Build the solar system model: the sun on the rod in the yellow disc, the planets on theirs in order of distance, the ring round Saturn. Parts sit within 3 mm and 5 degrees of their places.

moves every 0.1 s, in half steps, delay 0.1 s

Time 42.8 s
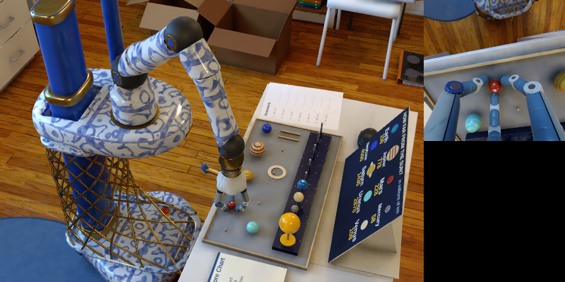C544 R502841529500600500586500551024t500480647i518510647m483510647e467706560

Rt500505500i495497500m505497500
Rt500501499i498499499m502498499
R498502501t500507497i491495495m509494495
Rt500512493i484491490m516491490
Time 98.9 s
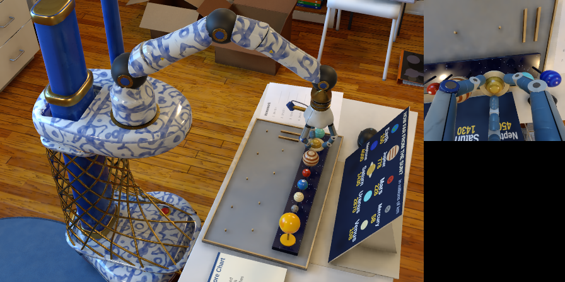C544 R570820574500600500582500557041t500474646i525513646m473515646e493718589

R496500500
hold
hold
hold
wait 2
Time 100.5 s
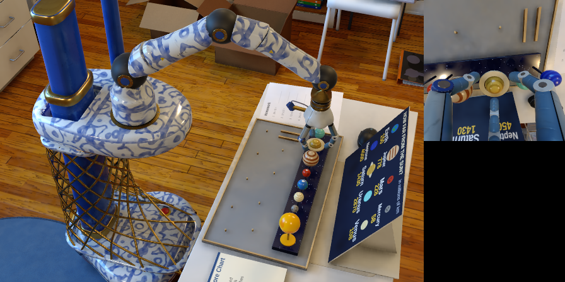C544 R570820574500600500582500557060t500462647i533519647m467519647e492718589

R494466501
R492444502
R481430506
R460424515
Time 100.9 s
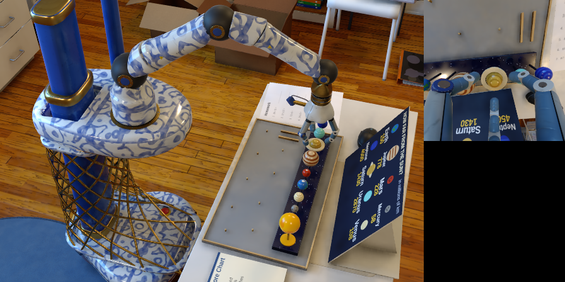C544 R569811574500600500582500557060t500462647i533519647m467519647e488712590

R437430523500498500500
R419448528
R408464532
R405476535
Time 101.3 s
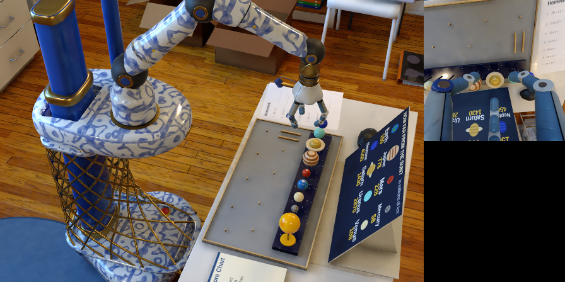C544 R558799578501600500582499558060t500462647i533519647m467519647e478701592

R411482532
R424486528
R442490520499500503500
R460494515
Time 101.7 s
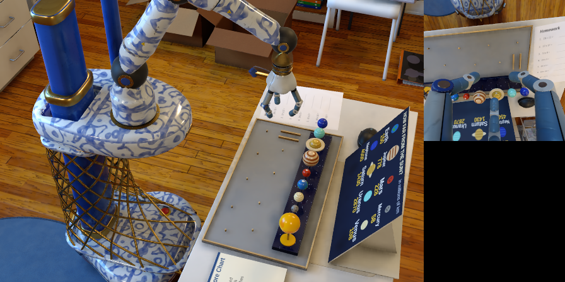C544 R540794585501600500582499558060t500462647i533519647m467519647e462690596

R475498509
R487500505
R495500503500500500500
hold
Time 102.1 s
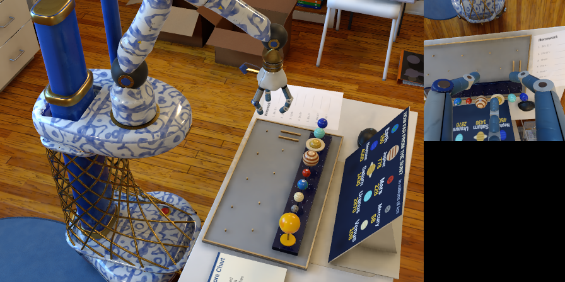C544 R535793587500600500582500558060t500462647i533519647m467519647e458688597

hold
hold
hold
hold
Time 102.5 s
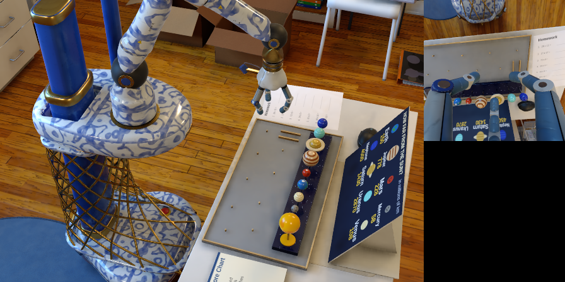C544 R535793587500600500582500558060t500462647i533519647m467519647e458688597

hold
hold
hold
hold
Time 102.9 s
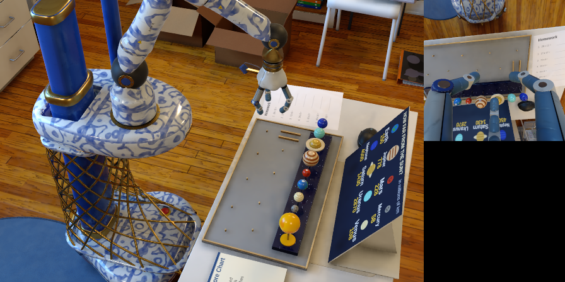C544 R535793587500600500582500558060t500462647i533519647m467519647e458688597

done
